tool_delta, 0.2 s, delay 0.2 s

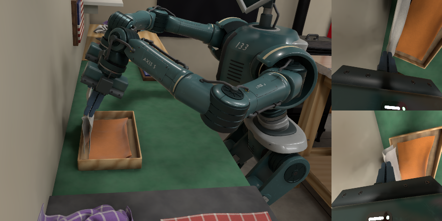R -204 379 954, -41 91 -7, 90 41 15, 2. L -173 381 767, -41 91 -7, 90 42 15, 2. Base. Camera 535, 3 43 90, 100 -8 0

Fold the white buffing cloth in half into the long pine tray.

R500501503500500500498 L499501502501500500498 B500500500
